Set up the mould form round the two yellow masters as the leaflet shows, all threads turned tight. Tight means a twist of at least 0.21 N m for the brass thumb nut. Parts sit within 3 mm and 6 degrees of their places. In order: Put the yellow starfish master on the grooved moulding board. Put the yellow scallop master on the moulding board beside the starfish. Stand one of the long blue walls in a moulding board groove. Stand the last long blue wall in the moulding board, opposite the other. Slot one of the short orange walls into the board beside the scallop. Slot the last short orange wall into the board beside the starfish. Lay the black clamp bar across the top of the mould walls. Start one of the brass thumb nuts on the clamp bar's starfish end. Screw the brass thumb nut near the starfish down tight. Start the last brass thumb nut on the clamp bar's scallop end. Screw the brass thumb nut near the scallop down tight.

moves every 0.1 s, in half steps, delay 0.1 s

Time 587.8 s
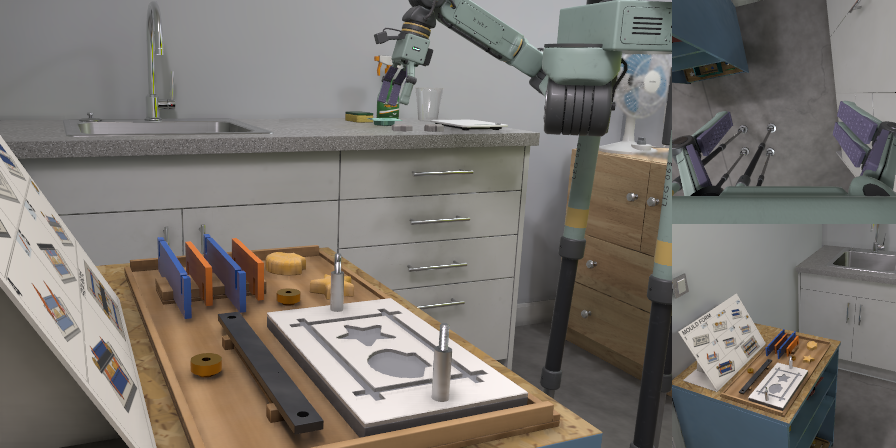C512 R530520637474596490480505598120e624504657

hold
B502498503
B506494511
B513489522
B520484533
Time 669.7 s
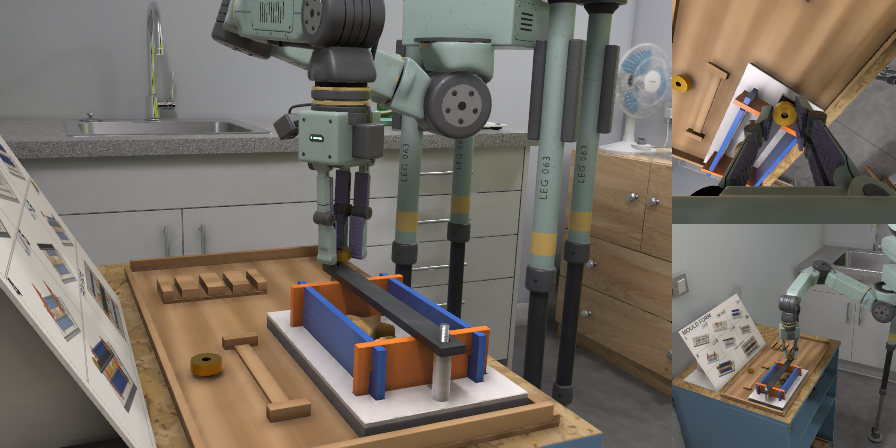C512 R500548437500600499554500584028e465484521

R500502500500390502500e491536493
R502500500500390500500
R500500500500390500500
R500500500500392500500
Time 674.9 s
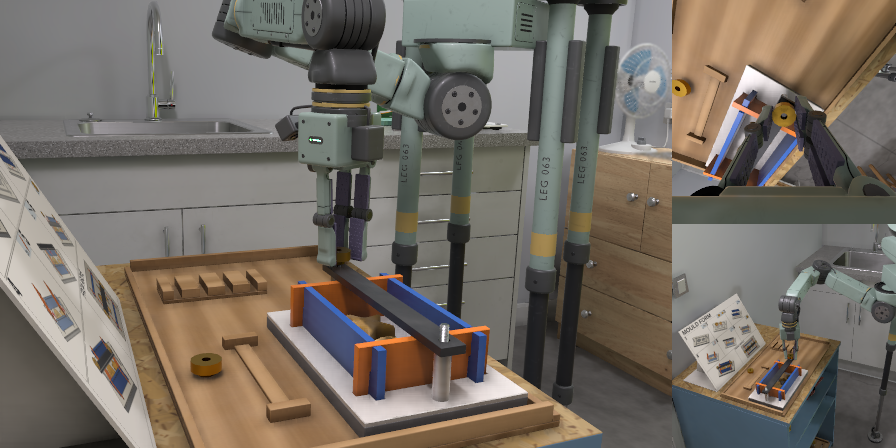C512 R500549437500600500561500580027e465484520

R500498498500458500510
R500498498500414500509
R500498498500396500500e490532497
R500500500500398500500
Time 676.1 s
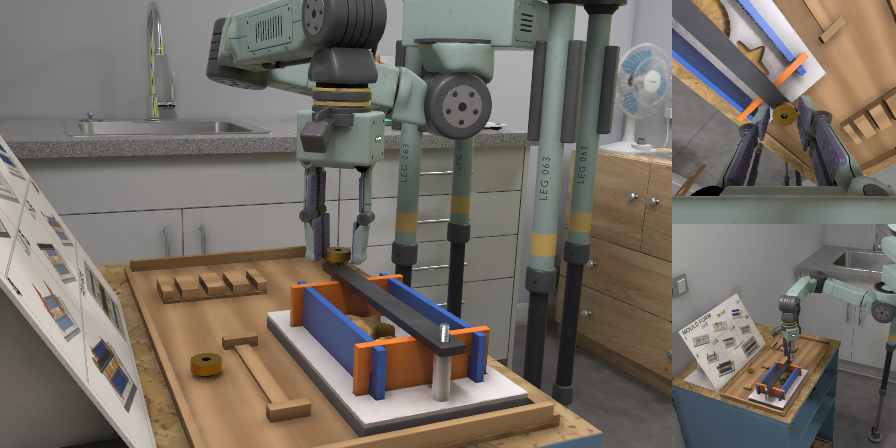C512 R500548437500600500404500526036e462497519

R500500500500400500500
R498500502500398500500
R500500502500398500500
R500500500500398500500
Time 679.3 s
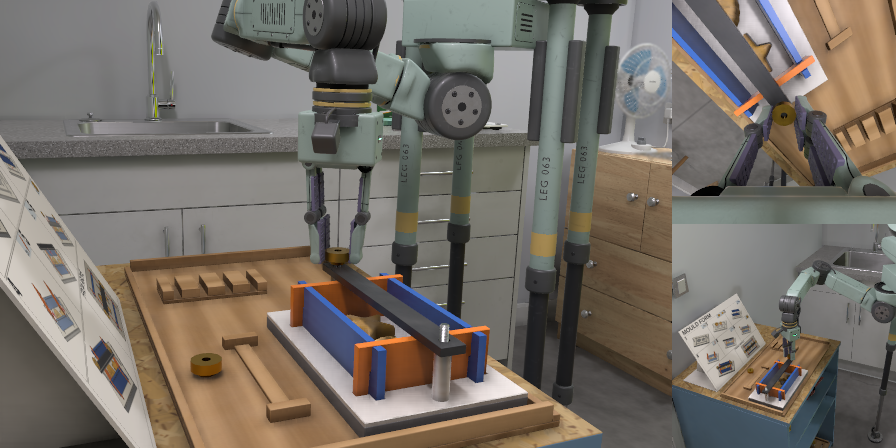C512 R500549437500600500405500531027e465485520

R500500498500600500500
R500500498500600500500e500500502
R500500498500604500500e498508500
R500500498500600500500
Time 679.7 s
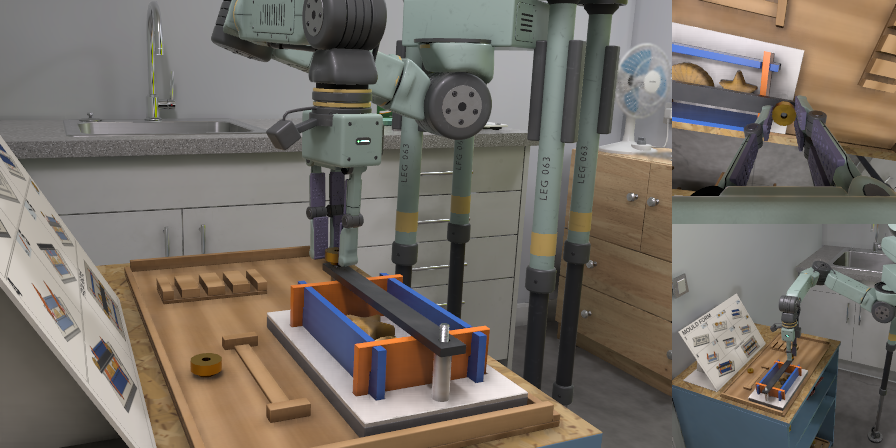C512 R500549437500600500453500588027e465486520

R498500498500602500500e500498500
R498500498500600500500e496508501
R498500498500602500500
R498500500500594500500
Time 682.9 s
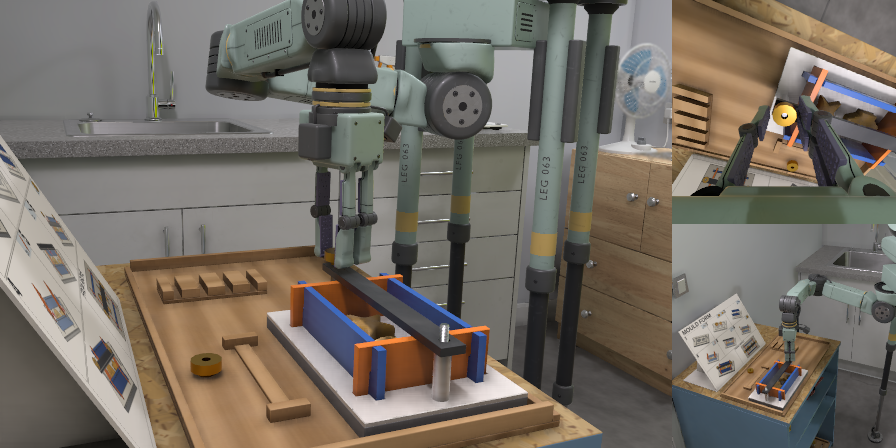C512 R500549437500600500573500432036e462501518

R500502500500480500500
R500500500500558500500
R500498500500596500500
R498500500500602500500
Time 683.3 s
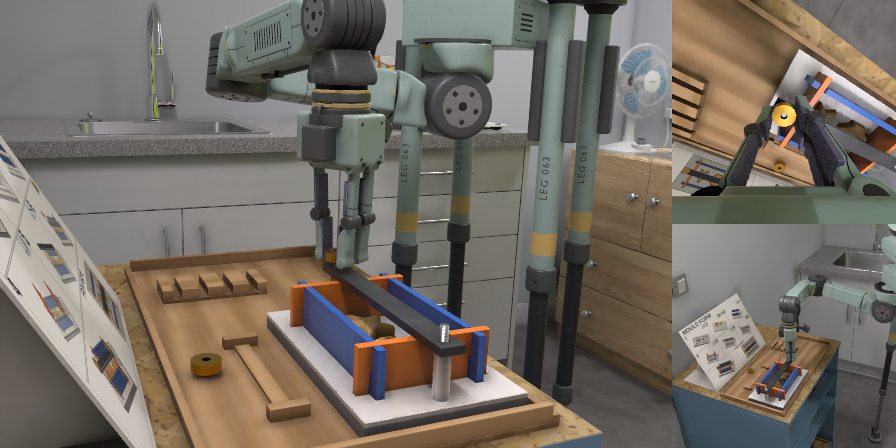C512 R500549437500600500572500430028e462502518

R500500500500602500500
R500500502500600500500
R500500502500602500500
R500500502500602500500
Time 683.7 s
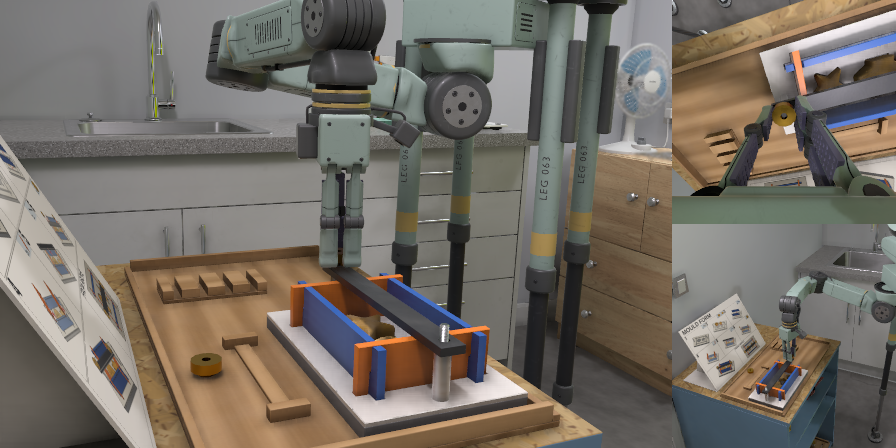C512 R500549437500600499503499400027e462497519

R500500502500602500500
R500500500502602500500
R500500500502602500500
R500500500500602500500
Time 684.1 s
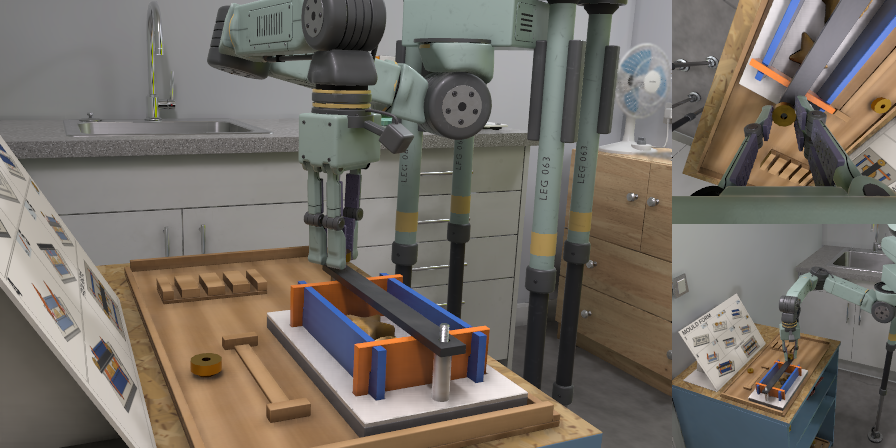C512 R500549437500600500432500427027e463492520

R500500502500600500500
R500500500500602500500
R500500500500600500500
R500500500500602500500e502494500
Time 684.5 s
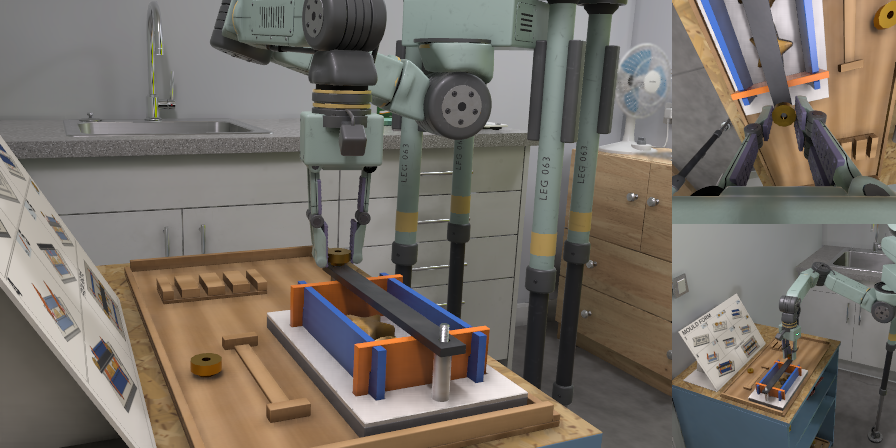C512 R500549437500600500400500495027e464487520

R500500500500600500500e498508498
R500500500500602500500
R500500500500600498500e498506500
R500500500500602498500e498508498
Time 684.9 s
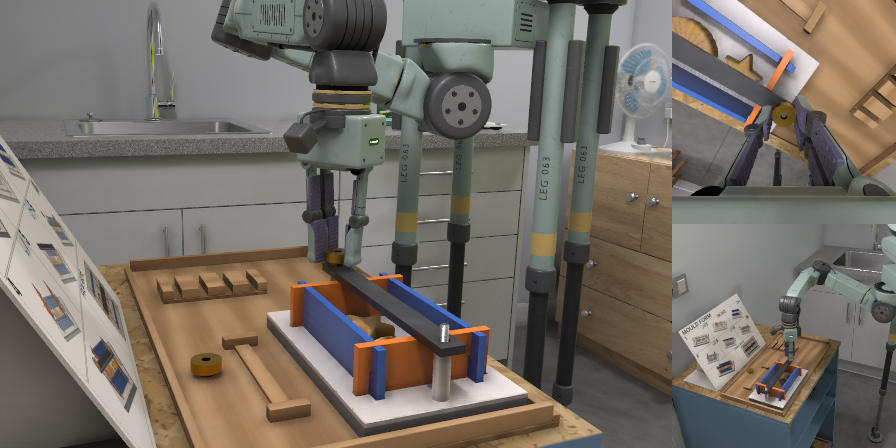C512 R500549437500600500425500566027e465485520

R500500500500600500500
R500500500500602500500e498504500
R500500500500602500500e496512499
R500500498500602500500
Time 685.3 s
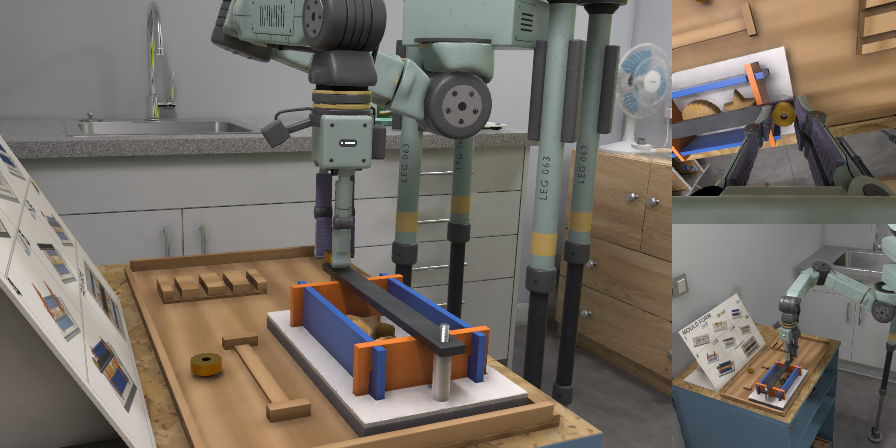C512 R500549437500600500492500600027e465486520

R500500498500600500500
R500498498500594500500
R498498500500558500500
R500498500500520500500
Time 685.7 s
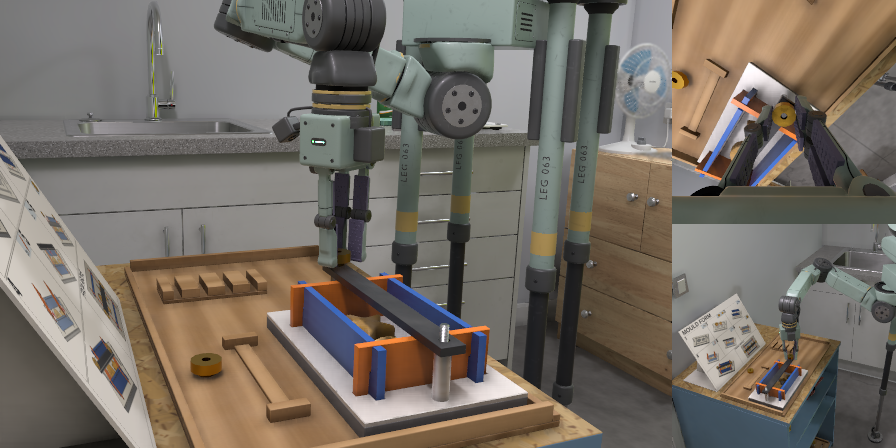C512 R500549437500600500558500581027e466481521

hold
hold
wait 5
R500496498500458500510
R500496498500414500509
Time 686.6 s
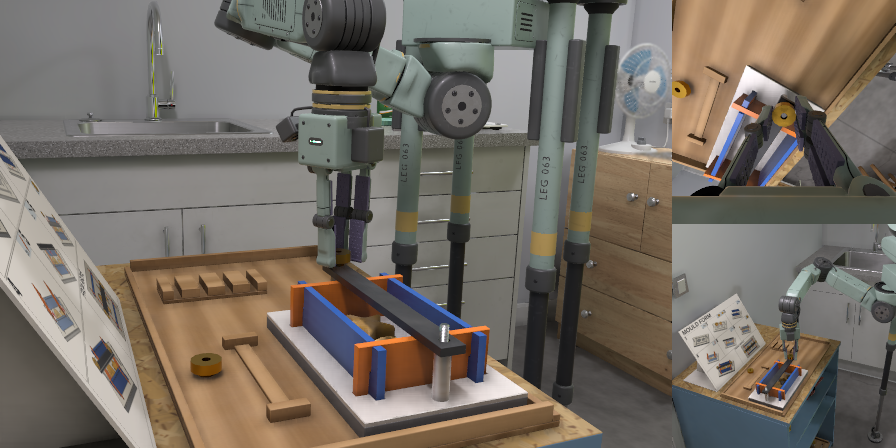C512 R500549437500600500561500579027e467481521

R500496500500400500500
R500498502500400500500e488534500
R500502502500400500500
R502502500500398500500
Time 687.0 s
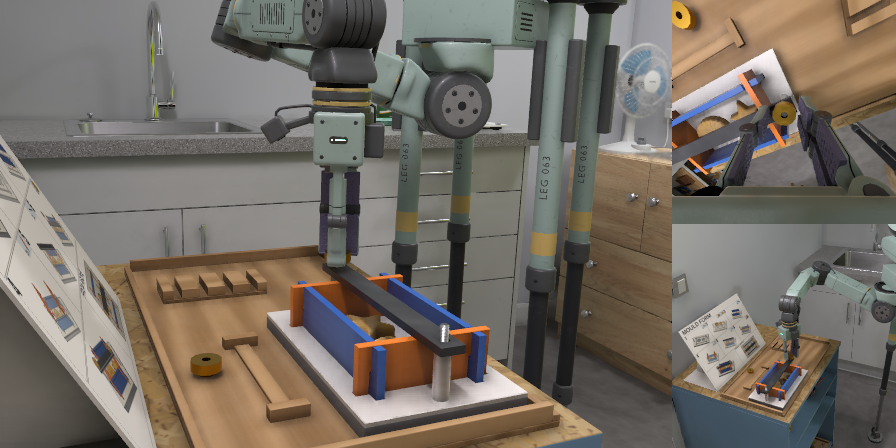C512 R500549437500600500496500600036e464487520

R502500500500398500500
R502500500500398500500
R500502500500402500500
R500502500500400500500
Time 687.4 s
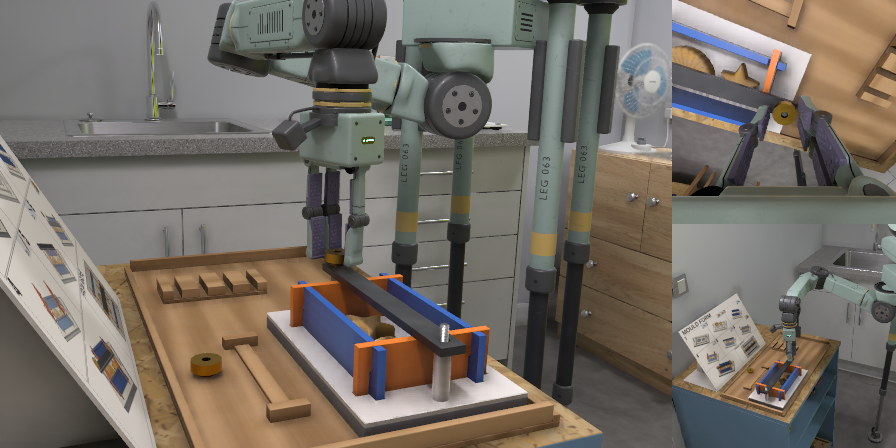C512 R500549437500600500427500568036e463492519

R500500500500398500500
R500500502500398500500
R500500502500398500500
R500500500500400500500
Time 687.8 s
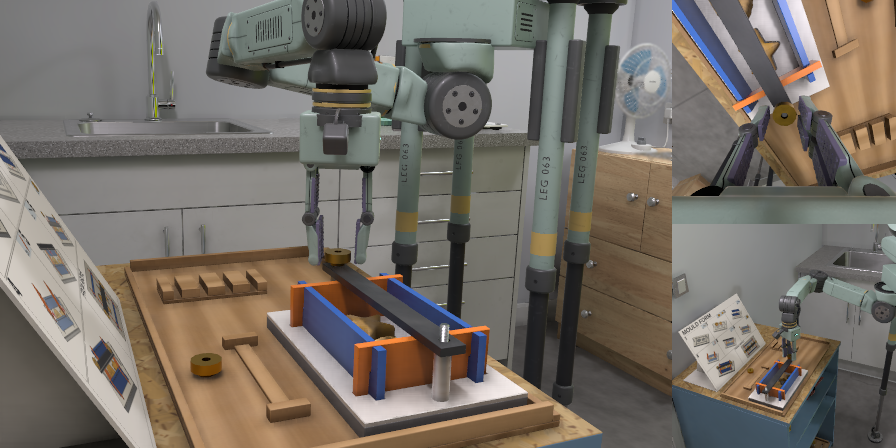C512 R500549437500600500400500499036e462497519

R498500500500398500500e497526494
R498500500500396500500
R500500500500400500500
R500500500500402500500
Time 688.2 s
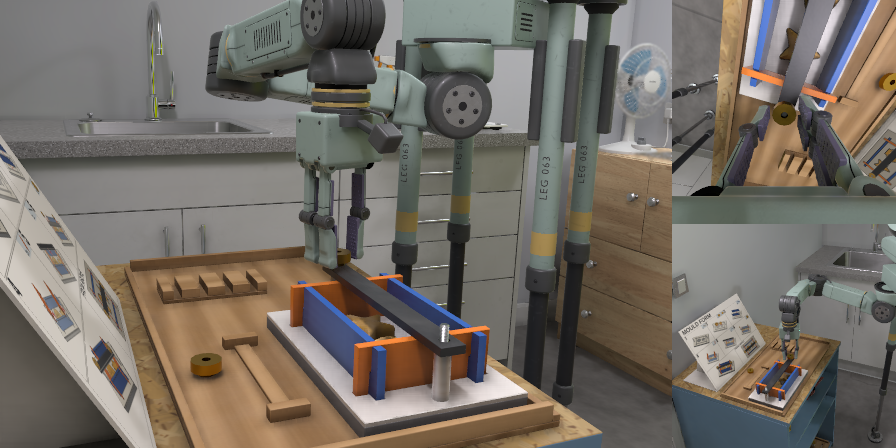C512 R500549437500600500430500429036e461502518

R500500500500398500500e501488504
R500500500498396500500
R500500500498398502500
R500500500500400500500
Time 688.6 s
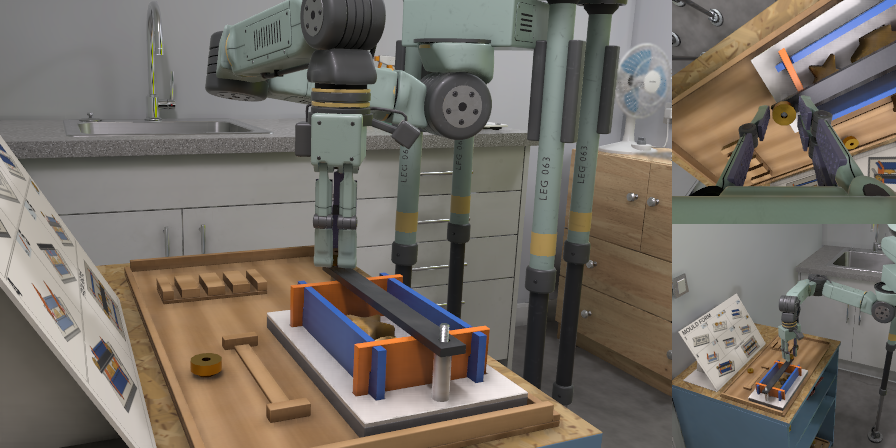C512 R500549437500600500499500400036e461502518

R498500500500400500500
R498500500500398500500e502482502
R500500500500398500500
R500498500500414502482
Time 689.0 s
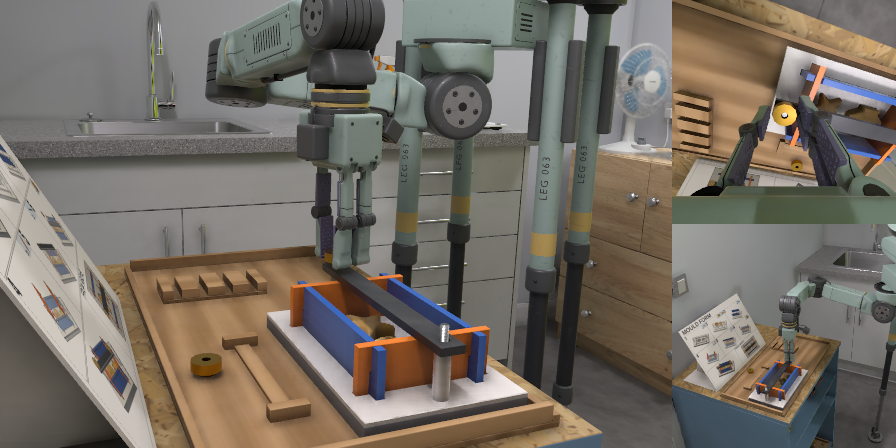C512 R500549437501600500569499427036e461502518

R500502500500486500500
R500502500500560500500
R500500500500596500500
R500500500500602500500
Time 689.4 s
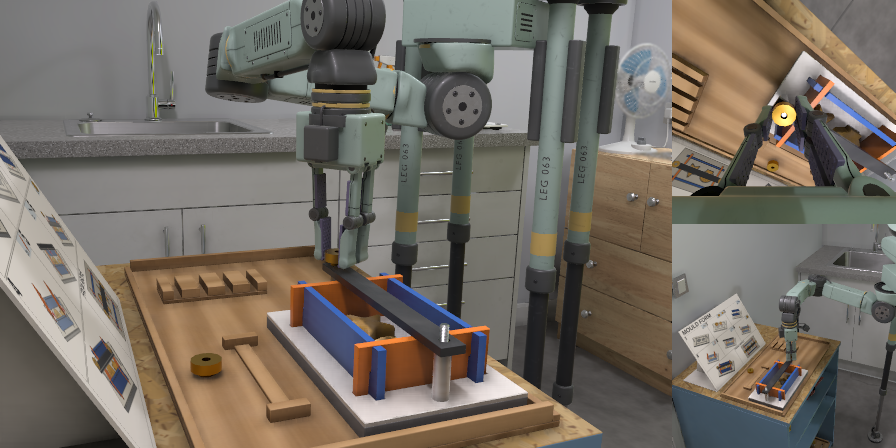C512 R500549437500600500578500438028e462501518

R500500500500602500500
R500500502500600500500
R500500502500602500500
R500500502500600500500e505472505
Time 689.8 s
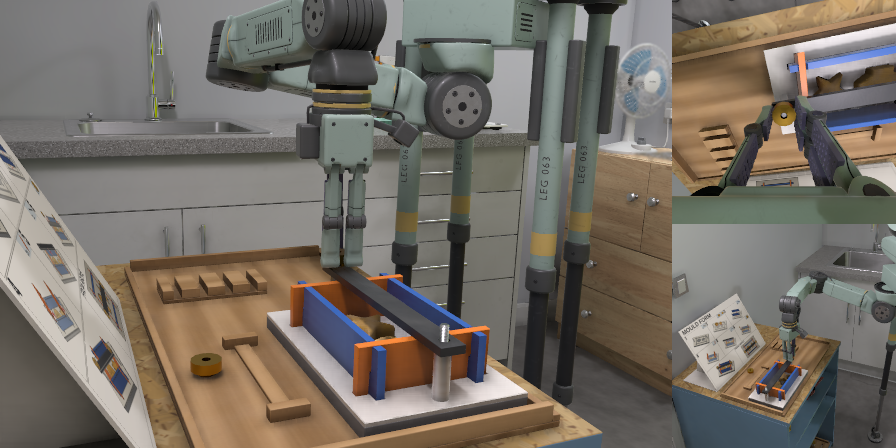C512 R500549437500600500511500401027e462497519

R500500502500602500500
R500500502500600500500
R500500500500600500500
R500500500500600500500
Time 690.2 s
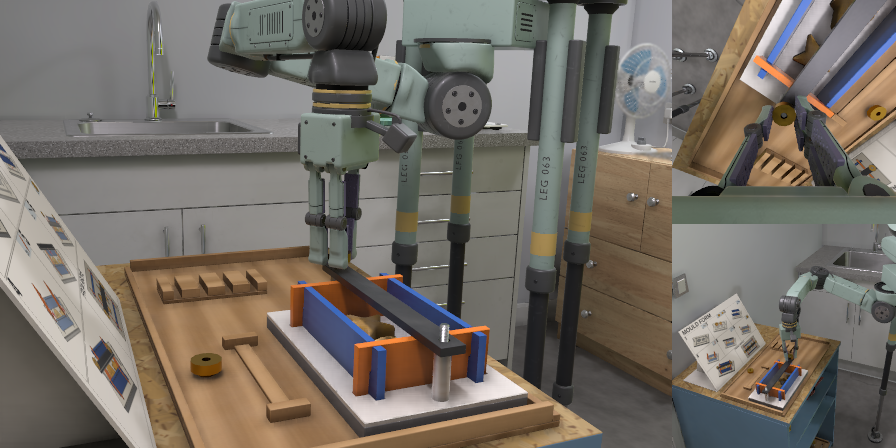C512 R500549437500600500439500421027e463491520

R500500500500602500500
R500500500500600500500
R500500500500602498500e500498502
R500500500500602498500e498506500
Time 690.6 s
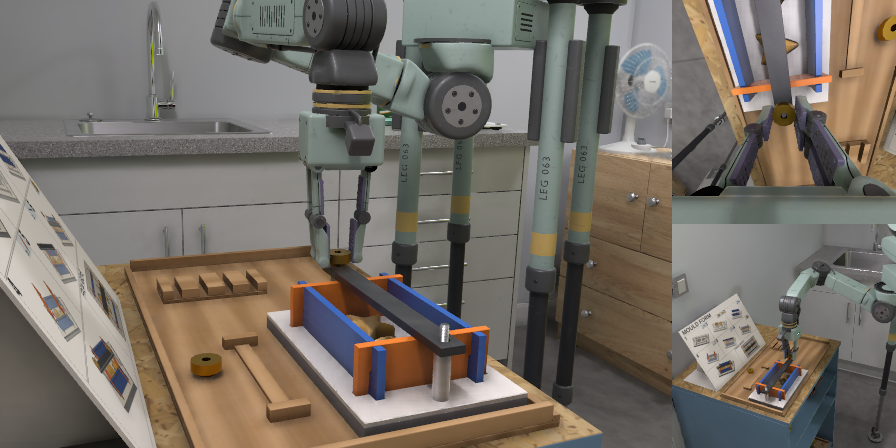C512 R500549437500600500401500485027e465485520

R500500500500600500500
R502500500500602500500e498504500
R500500500500602500500e496510501
R500500500500600500500
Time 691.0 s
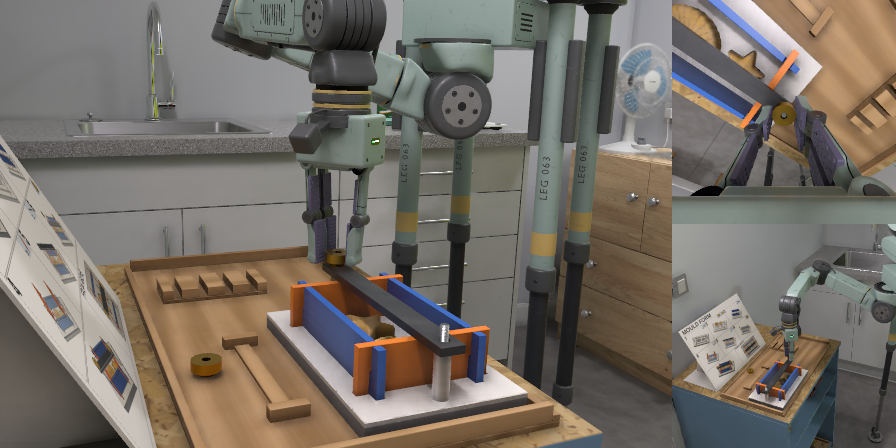C512 R500549437500600500419500558027e465486520

R500500500500600500500e500500500
R500500500500602500500e498508498
R500500500500600498500
R500500500500600498500e498504500
